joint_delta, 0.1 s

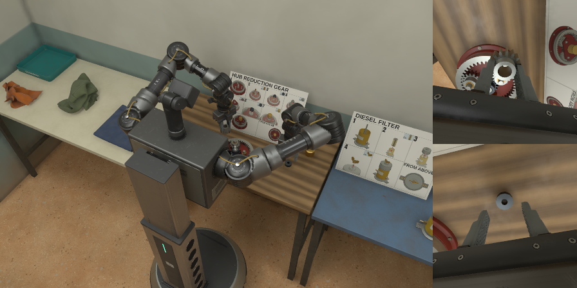R joints 107 40 -124 115 -64 2 -25, 472 -300 63, 0 0 -100, 10 -99 0, 54. L joints 108 5 -107 110 -70 12 83, 443 39 131, 0 0 -100, 93 -36 0, 33. Torso joints 735. Base. Camera -711 -721 1565, 54 39 -75, 52 -85 -6

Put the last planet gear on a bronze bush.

R499500500500500499500500 L510429533476494521589467 B500500500
